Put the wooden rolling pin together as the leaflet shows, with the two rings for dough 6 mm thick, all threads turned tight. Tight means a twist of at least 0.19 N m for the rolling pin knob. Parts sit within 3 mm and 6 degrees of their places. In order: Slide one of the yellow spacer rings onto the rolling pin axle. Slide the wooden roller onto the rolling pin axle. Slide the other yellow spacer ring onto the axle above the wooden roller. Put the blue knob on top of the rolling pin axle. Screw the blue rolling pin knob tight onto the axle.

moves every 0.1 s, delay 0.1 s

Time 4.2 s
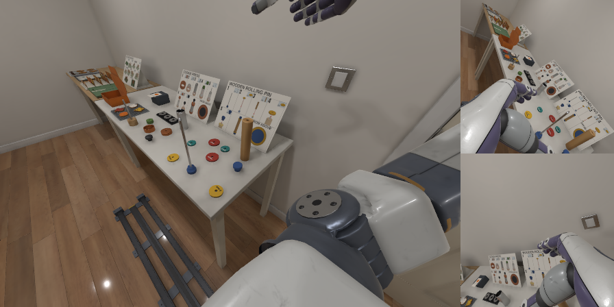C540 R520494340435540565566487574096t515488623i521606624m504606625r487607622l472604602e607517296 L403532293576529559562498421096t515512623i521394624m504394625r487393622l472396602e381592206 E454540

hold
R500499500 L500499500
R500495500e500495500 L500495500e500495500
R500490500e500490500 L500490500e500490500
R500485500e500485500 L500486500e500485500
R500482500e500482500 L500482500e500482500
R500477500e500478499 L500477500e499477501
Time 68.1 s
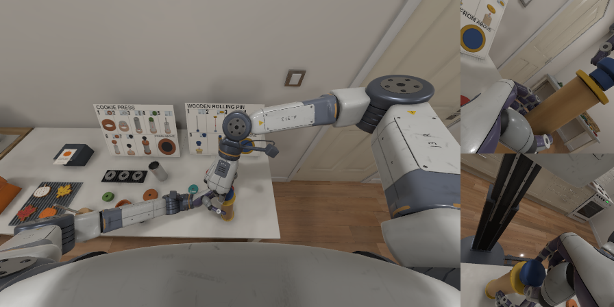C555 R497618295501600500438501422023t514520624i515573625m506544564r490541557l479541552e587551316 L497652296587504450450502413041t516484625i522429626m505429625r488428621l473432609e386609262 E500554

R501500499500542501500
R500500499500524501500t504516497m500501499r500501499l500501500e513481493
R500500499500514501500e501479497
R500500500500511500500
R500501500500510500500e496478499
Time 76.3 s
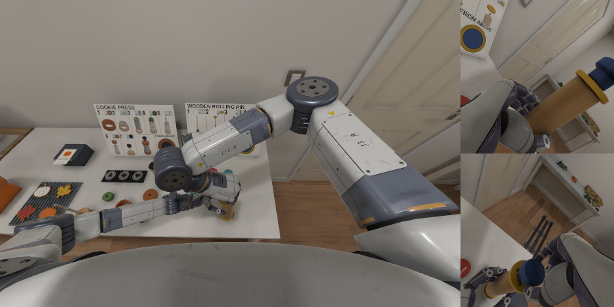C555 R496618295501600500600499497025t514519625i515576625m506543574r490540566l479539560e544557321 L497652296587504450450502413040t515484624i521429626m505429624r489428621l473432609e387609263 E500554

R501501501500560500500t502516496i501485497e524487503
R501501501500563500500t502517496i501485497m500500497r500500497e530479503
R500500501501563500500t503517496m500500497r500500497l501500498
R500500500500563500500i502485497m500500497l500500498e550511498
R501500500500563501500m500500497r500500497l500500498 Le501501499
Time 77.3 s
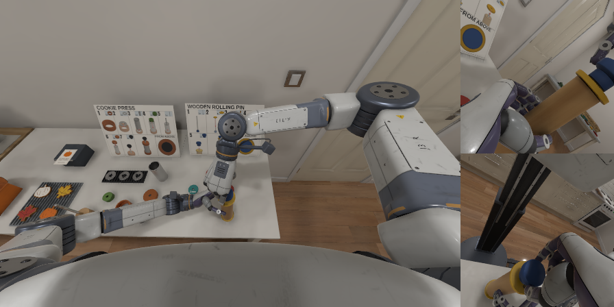C555 R496619295502600500446501416023t513520624i516573625m506543565r491541558l479540553e588554316 L497653296587504450450502413040t515484624i521429626m505429624r489428621l473432609e387609262 E500554

R500500499500541501500e525472489 Lt499468492m500509497r500505499
R501500499500523501500e510476494
R500500499500511501500t504517497m500501499r500502499l500501499e503482497
R499500500500508501500
R500500499500508500500e498482499
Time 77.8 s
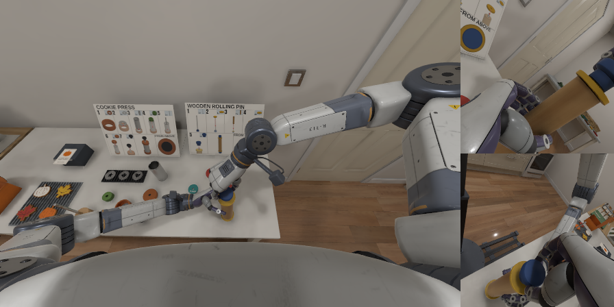C555 R496618295500600499411500455024t513520624i516573625m506545563r490542556l478541551e594543313 L497652296587504450450502413041t515484624i521429626m505429624r489428621l473432609e387609262 E500554

R501500499501508499500
R501500499501508499500e495480499
R500501499501508500500
R500501499500508500500
R500500499500508500500e494483499
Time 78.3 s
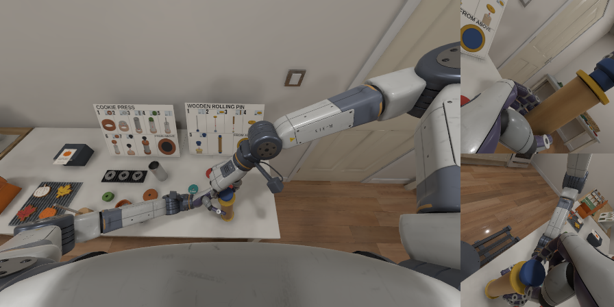C555 R496618295501600500405500469024t513520624i516573625m506545563r490543556l478542551e592535312 L497652296587504450450502413041t515484624i521429626m505429624r489428621l473432609e387609262 E500554

R497500494499506500500t505517496i501486497e478464500
R496501491498505500500e446427495
R499501497500508499500e422407484
R502501504502510499500 Lt500465491i500512497m499507498l499501500
R503500505501510500500e442450478
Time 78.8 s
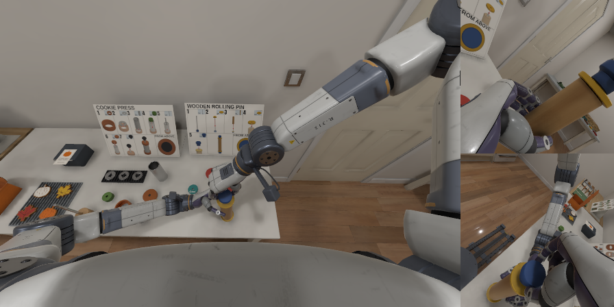C555 R496618294501600498402501482024t513519624i515572625m506545563r490543556l478542551e568505307 L497653296586504450450502414040t515486625i521431625m505430624r489429621l473432609e386609262 E500554

R503500503501511500500e469477487
R503500502500512500500e486490494 Li499514496m500508497l500502500
R502500500500512499500e492494496
R501500499500512499500e491495496
R499500498501513499500e490495496
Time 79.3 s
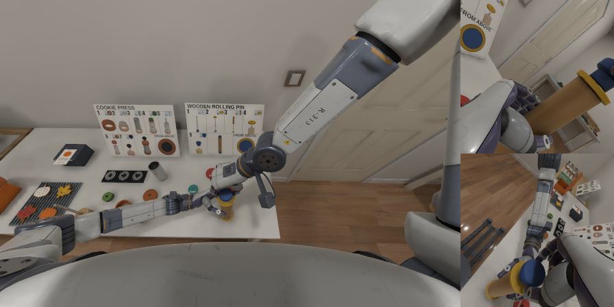C555 R496618295500600498400500500024t514520624i515573625m506545563r490543556l478542551e559499303 L497653296587504450450502413040t515485624i522430626m504429624r489429621l472432609e386609262 E500554

R499500499501513499500
R501500499500512499500
R502500499500512499500e486494494
R501500499500513499500
R499500499500520499500e479494493
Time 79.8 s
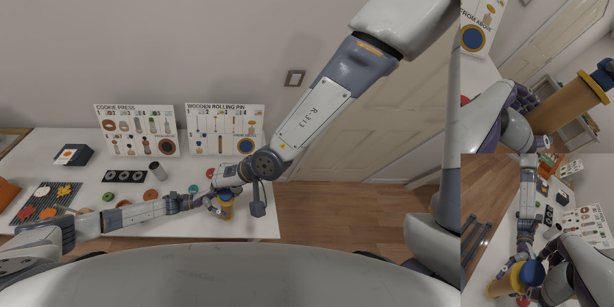C555 R496618295501600499403501524024t514520624i515573625m506545563r490543556l478542551e553496301 L497653296587504450450502413040t515485624i521430626m504429624r489429621l472432609e387609262 E500554

R498500499500532499500e475497495
R499500499500543498500e477504500
R500500499501549498500e484516511
R501501499501552498500e491531523
R502501499501555498500e497551534
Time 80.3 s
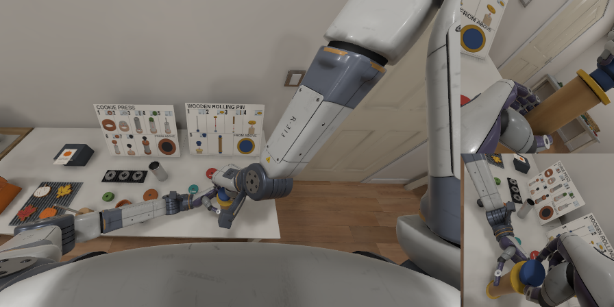C555 R496618295500600498437501578024t514520624i515573625m506545563r490543556l478542551e545501305 L497653296587504450450502413040t515485624i522430625m504429624r489429621l472432609e387609262 E500554

R501501499501559498500e498574541
R501501499501561499500e500594541
R500501499500562499500e499607531
R500501498500555499500e499602518
R500501498500543499500e496572506
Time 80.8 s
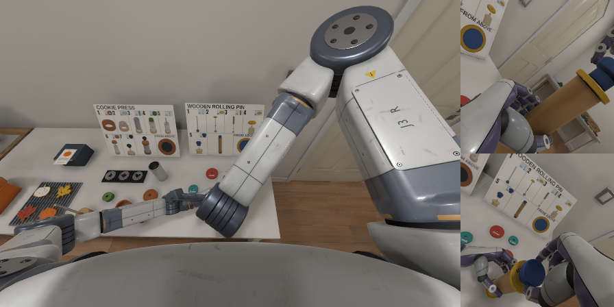C555 R496618295500600499534501594024t515520624i515573625m506545563r490543556l478542551e546544321 L497653296587504450450502413040t515485624i522430625m504429624r489429621l472432609e387609262 E500554

R500500499500528499500
R499500499500513499500
Rt502517497i502485497
hold
hold
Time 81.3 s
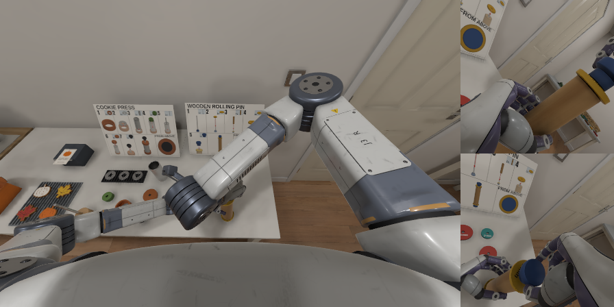C555 R496618295501600500563499578023t515521624i515574625m506545563r490543556l478542551e544553321 L497653296587504450450502413040t515485624i521430626m504429624r489429621l472432609e387609262 E500554

Rt501511498i501489498
Rt500503500i500497500
R500501501500498500500t500498500i500501500
R500501501500495500500t500496500i500503500
R500501500499485500500t500496500i500503500e508502501
R500500500499473500500e515506501
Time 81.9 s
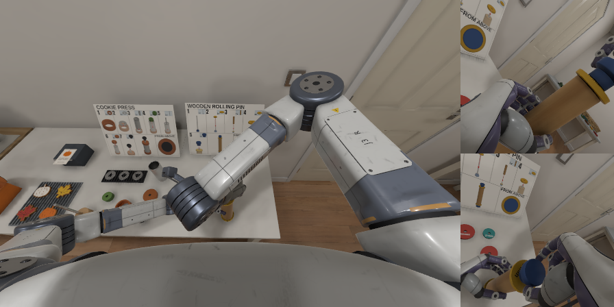C555 R496618295501600499555500583029t515517624i515577625m506545563r490543556l478542551e545553321 L497653296587504450450502413040t515485624i521430626m504429624r489429621l472432609e387609262 E500554

R500500501499458500500
R500500501499447501500
R500500501498440501500t500499500m500499502r500499501l500499501e549466499
R500499500498438501500m500499505r500499502
R500499500499438501500m500498507r500498506l501498505e566466489
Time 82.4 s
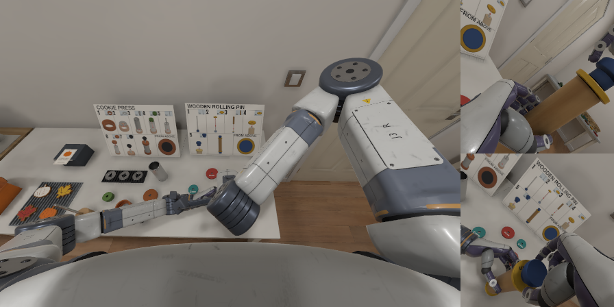C555 R496619295502600498471503596030t515516624i515578625m506544565r490542557l478541551e564544321 L497653296587504450450502413040t515485624i521430626m504429624r489429621l472432609e387609262 E500554

R500499500499438501500m500499507r500499504l501499504
R500500500499439502500m500500506r500497504e556467479
R500499501499442503500r500498503l501499503
R500499501499447503500r500499503e510452481
R498499501499453502500m500500501r500500502l500499503 Li499516496m501508498r499505498l501502500
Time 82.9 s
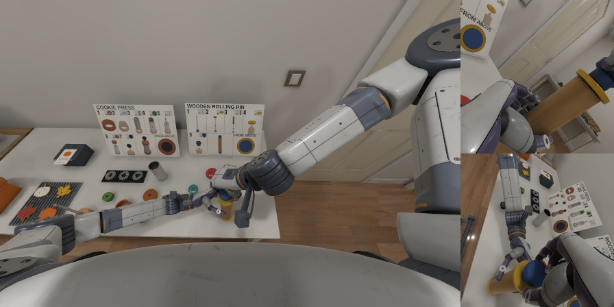C555 R496619294502600500403502526030t515515624i515578625m506544573r490539563l479539557e585525313 L497653296587504450450502413040t515485624i521430626m504429624r489429621l472432609e386609262 E500554

R498499501499456502500m500500501r500500502
R497499502499456502500r500501501e429435480
R499499503499454501500r500501501l500501501e428453482
R501500501499449500500r500501501e443479491
R501500500499444500500e466503504
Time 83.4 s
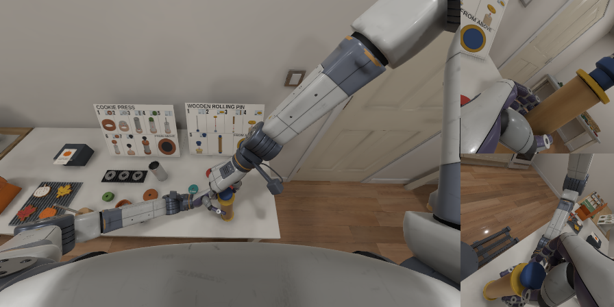C555 R496618295500600500414500449031t515515624i515578625m506544574r490540565l478539559e558501305 L497653296587504450450502413040t515484624i521429626m505429625r488428621l473432609e387609262 E500554

R502501501499440500500e482521514
R501501502500439499500e492534521
R500501502500438499500e496544525
R499500501500439499500e495551525
R498501501500439500500e492556523
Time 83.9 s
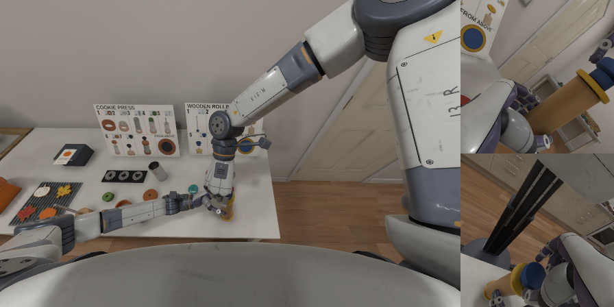C555 R497618294500600499502499400031t515514624i515578625m506544574r490540566l478539559e553517315 L497653296587504450450502413040t515485624i521430626m505429625r488428621l473432609e387609262 E500554

R498501501500439500500e486555518
R498500501500439500500e482555513
R498500500500439500500e485561510
R497500500500438500500e485565506
R498500500500438500500e485558502 Le500502500
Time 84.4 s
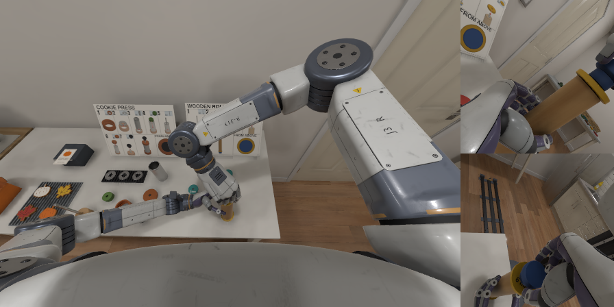C555 R497618295500600500588500453031t515515624i515578625m506544574r490540566l478539559e546546321 L497653296587504450450502413040t515484624i521430626m505429625r487428621l473432609e387609262 E500554

R498500499500444500500e485532499 Le501501500
R498500498500455500500e489517498
R498500498500469500500
R499500499500485500500
R500500500500495500500
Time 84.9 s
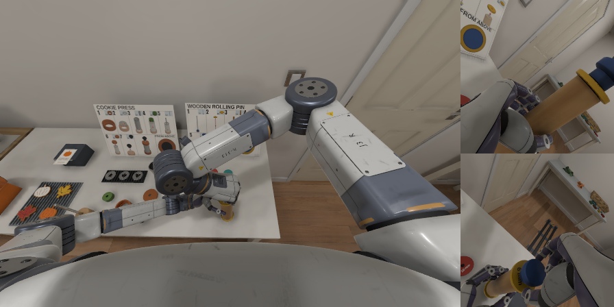C555 R496618295500600500598500519031t515515624i515578625m506544574r490540566l478539559e542555321 L497653296587504450450502413040t515484624i521430626m505429625r487428621l473432609e387609262 E500554

hold
Lr501504499l499502500
Rt500505500i500495500
hold
Rt500505500i500495500
R500501501500501500500t500505500i500501500
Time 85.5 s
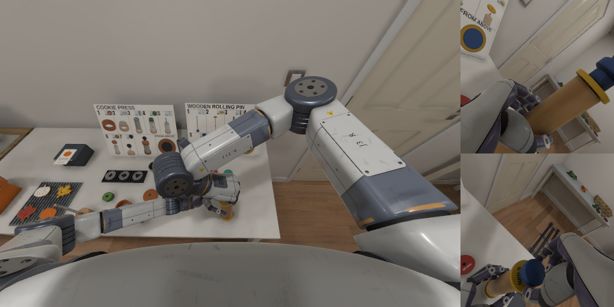C555 R496618295500600500598500520026t515519625i515576625m506544574r490540566l478539559e542555321 L497653296587504450450502413040t515485624i521430626m505429625r488428621l472432609e387609262 E500554

R500501501500503500500t500501500i500498500
R500500501500512500500t501507499i501491499m500500499r500500499l501500499
R500500500500523500500t502512497i502484497m500500497r500500497l501500497
R500501500500539500500t502515497i502483497
R500501501500552500500t502516496i501483496m500500497r500500497
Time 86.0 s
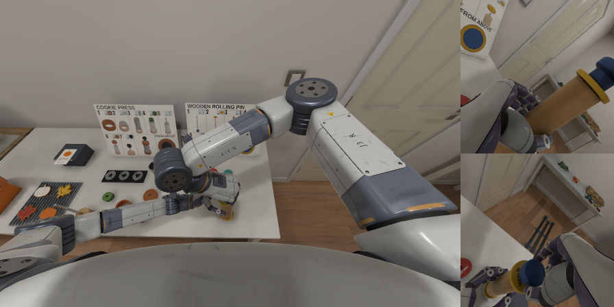C555 R496618295500600500600500498023t514520624i515574625m506544572r490540564l479539558e544557321 L497653296587504450450502413040t515485624i521430626m505429625r488428621l472432609e387609262 E500554

R500501501500560500500t502516497m500500497r500500497l500500498e523489503 L500504501
R500501501500562500500m500500497l500500498e529478503 Le501500500
R500500501500563500500i502484497m500500497r500500497l500501498
R500500500500563501500m500500497r500500497l501501498e550509499
R501501501500562501500
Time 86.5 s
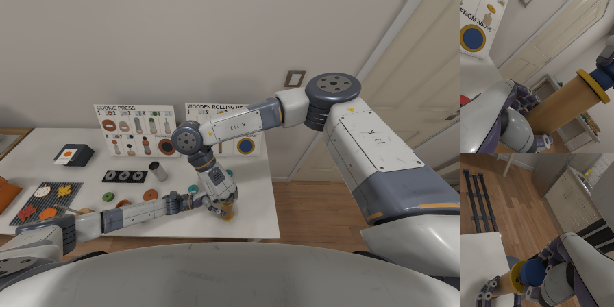C555 R496619295501600500549500413023t514520624i515573625m506544568r490540560l479540554e561555322 L497653296587504450450502413040t516485624i521430626m505429625r488428621l472432609e387609262 E500554

R501501501500562501500t502517497m500500497r500501498l500501498
R501501500500562500500
R500501499500562500500 Ll501501500
R500501500500561500500t503517497i502485497m500501498r499501499l500501498
R501501500500558501500e541477484
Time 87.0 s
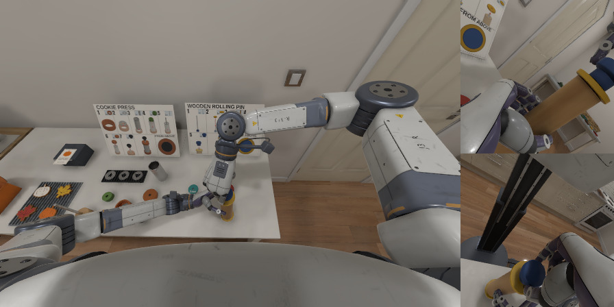C555 R496618295502600500456501410023t514519624i515573625m506544564r491541558l479541552e582555318 L497653296587504450450502413040t516485624i521430626m505429625r488428621l473432609e387609262 E500554

R501500499500543501500e525472488 Lt498467492l500503499
R500500499500524501500r500501499e511477494
R499501499500512500500e502483498
R499500500500508500500e500484499
R500501499500507500500e497483500
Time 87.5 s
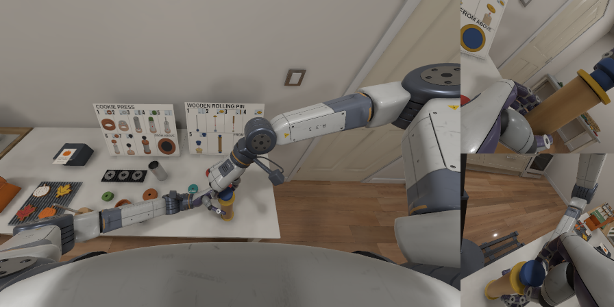C555 R496618295501600499410500456024t514519624i515573625m506545563r490542556l478542551e593543313 L497653296587504450450502413040t516485625i521430626m505429625r488428621l473432609e387609262 E500554

R501501499501507500500
R501501499501507500500e496482499
R500501499501507500500t504518496r500501500
R500501500500507499500 Lt498466491i499515496r500503500l499501500
R500501500500508499500e495486500
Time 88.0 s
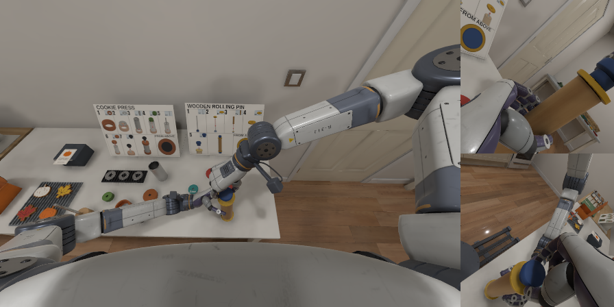C555 R496618295500600500405500468024t514519624i515573625m506545563r490543556l478542550e592536313 L497653296587504450450502413040t515485625i521430626m505429625r488429621l473432609e387609262 E500554

R500501499500507500500e491480500
R495501490498505501500t505517497i501486497e465449499
R497501492499506500500e430413490
R501501500501508499500
R502501506502510498500 Lt499465491i499512497m499505498r500503499l500502500
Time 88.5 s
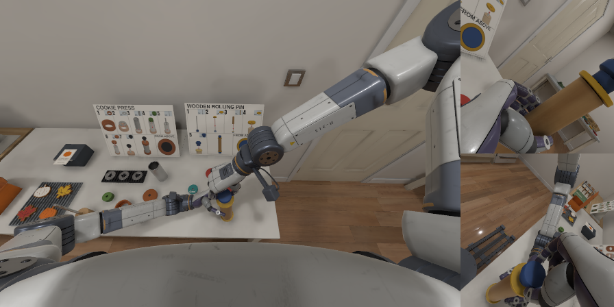C555 R495618293500600498402500479025t513518624i514571625m506545563r490543556l478542550e570508309 L496653295586504450450502414040t515486625i521432625m505430624r488429621l473432609e386609262 E500554

R502501505501510499500e454465482
R503501503500511500500e478485491
R504501502500512500500e492495496
R503501501501513499500e493495497
R500501499501513499500
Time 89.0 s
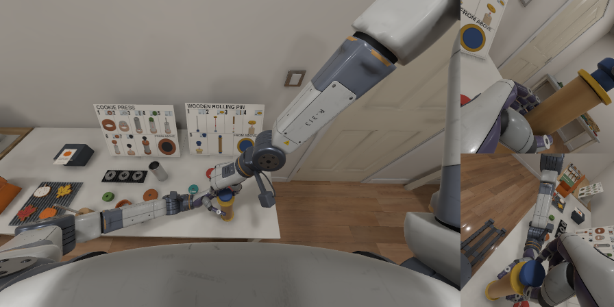C555 R496618295500600498400500499024t515519625i514572625m506545563r490543556l478542550e558498303 L497653296587504450450502413040t515485624i521430626m504429624r488429621l472432609e386609262 E500554

R499501498500512499500t504519496e489495496 L498503501
R500501499500512499500e489495496
R501501499500512499500
R501501500500513499500e485495495
R500501499500515499500e485496496 Li499515496m500507498
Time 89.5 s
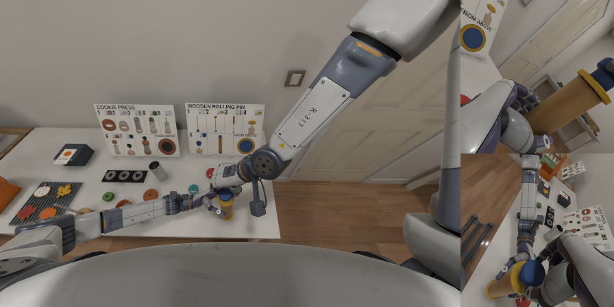C555 R496618295501600499402501522024t515520624i514573625m506545563r490543556l478542550e553496301 L497653296587504450450502413040t515485624i521430626m504429624r488429621l472432609e387609262 E500554

R499500498500526499500t503517496e481498497
R499501498500539498500e478502500
R500501499501549498500e482513508
R500501499501552498500e490528520
R501501499501554498500e496546532
